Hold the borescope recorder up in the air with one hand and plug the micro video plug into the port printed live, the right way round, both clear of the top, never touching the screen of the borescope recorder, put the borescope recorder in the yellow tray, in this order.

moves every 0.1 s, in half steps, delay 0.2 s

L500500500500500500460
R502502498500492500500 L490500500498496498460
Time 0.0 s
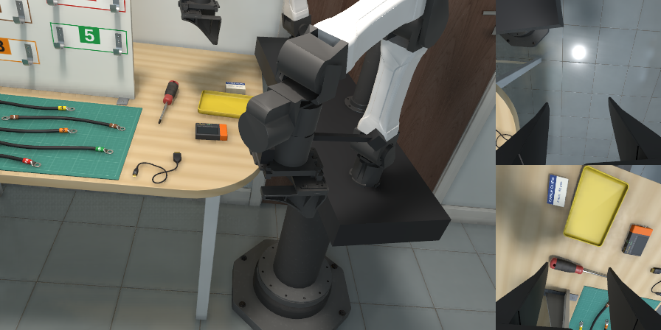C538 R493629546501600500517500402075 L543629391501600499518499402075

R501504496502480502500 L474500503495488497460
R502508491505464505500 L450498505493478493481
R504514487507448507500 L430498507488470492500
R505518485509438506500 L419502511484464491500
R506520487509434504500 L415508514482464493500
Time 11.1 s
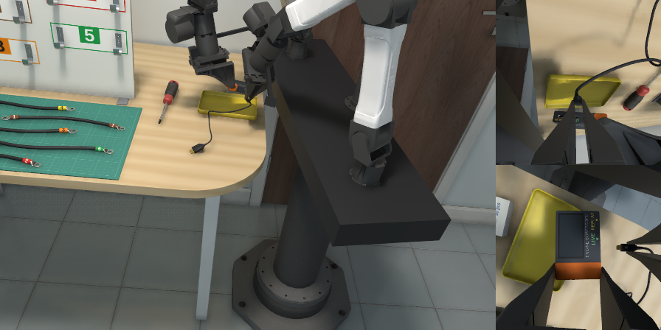C538 R508652527527596495526488404056 L521652514472585545406486469010

L501498514
L502494524503498504500
L503494526
L504494524501498504500
L502496522501498504500
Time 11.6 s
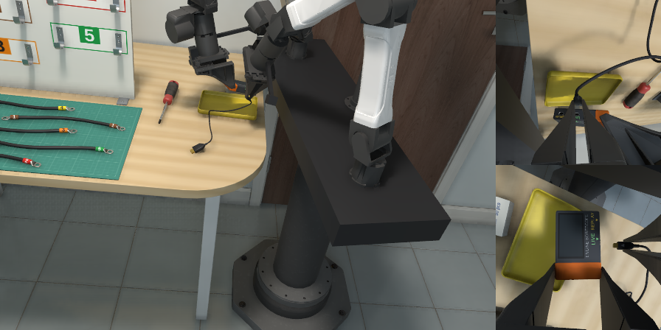C538 R508652527527596495526488404056 L521651516471584545406485468010

L502496520
L501496516503500504500
L501496514
L500496510
hold
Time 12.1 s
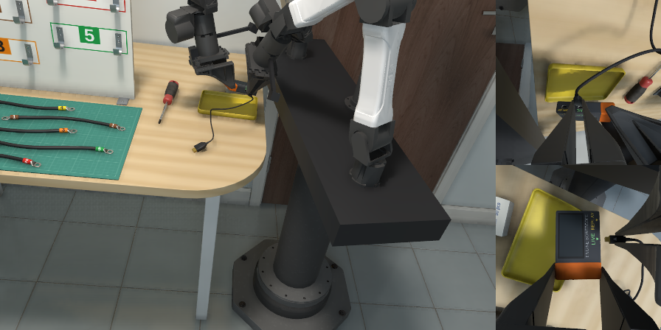C538 R508652527527596495526488404056 L522650520469583546407483467010

hold
hold
hold
hold
hold
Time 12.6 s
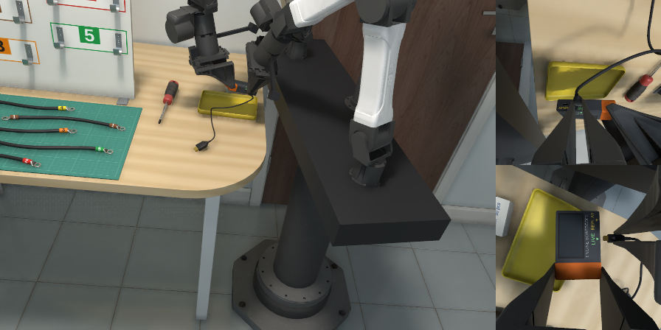C538 R508652528527596495526488404056 L522650521469583546407483467010

hold
hold
hold
hold
hold
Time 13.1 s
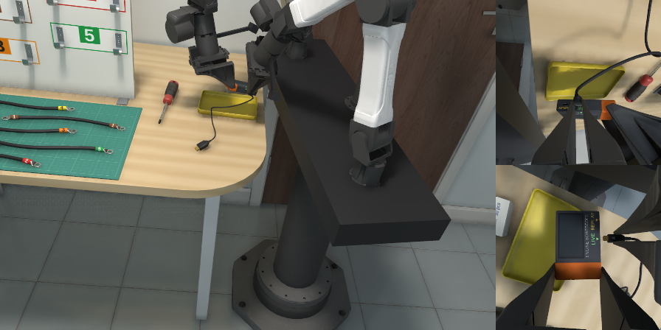C538 R508652528527596495526488404056 L522650521469583546407483467010

hold
hold
hold
L497500505498498500500
L495502505498496500500
hold
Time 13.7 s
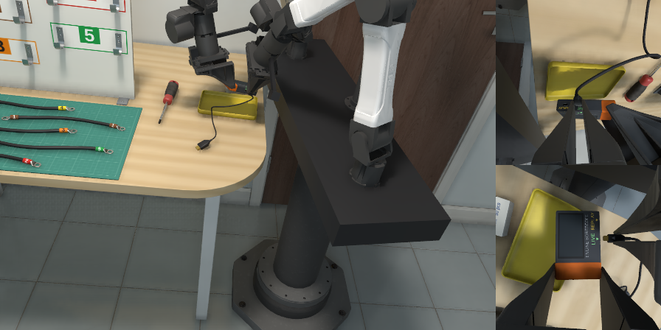C538 R508652528527596495526488404056 L522650521469583546407483467010

hold
hold
L499500504
L499500506
L499502508
L499502508
